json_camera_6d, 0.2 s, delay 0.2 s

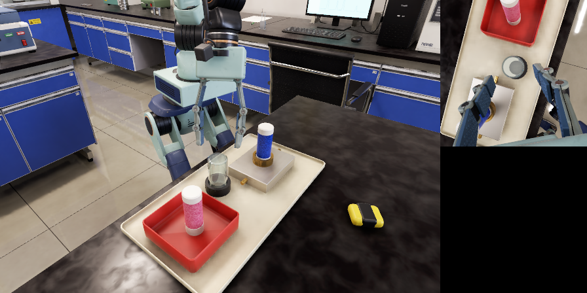R -2 -21 596, -4 97 24, -99 -7 14, 70. Camera 445, -1 -83 -55
{"arm": {"position": [-0.002, -0.021, 0.596], "rotation": [-0.149, 0.229, -0.962, -0.988, -0.069, 0.137], "gripper": 0.070}}

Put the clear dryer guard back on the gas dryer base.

{"arm": {"position": [-0.002, -0.017, 0.598], "rotation": [-0.151, 0.227, -0.962, -0.988, -0.073, 0.138], "gripper": 0.067}}
